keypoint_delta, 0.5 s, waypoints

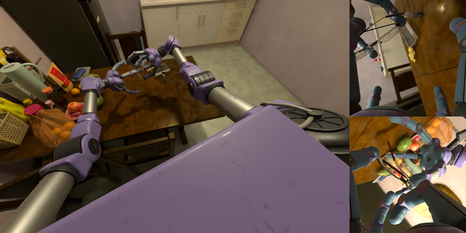R -246 502 706, -85 47 -24, -46 -88 -11, 136, tips 0 -83 179, -26 0 113, 0 72 181, -55 0 179. L -314 566 702, 51 40 76, 43 65 -63, 195, tips 0 110 179, 110 0 179, 0 -110 179, -110 0 179. Camera 757, 0 84 55, 100 0 0

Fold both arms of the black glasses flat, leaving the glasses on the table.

R500500500493486498507513502t500511499i500500500m500489499r500500500 L493497502i500500500m500500500
